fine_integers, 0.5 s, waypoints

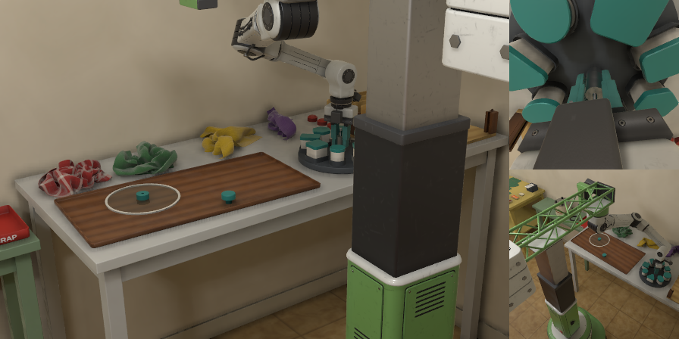R 633 -386 55, 0 0 -100, 86 51 0, 25. Base. Camera -1069 923 810, 80 -47 -37, -51 -86 -3
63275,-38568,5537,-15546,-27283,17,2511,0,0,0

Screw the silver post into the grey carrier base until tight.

63294,-38572,5601,-15559,-27273,17,4011,16,14,-3
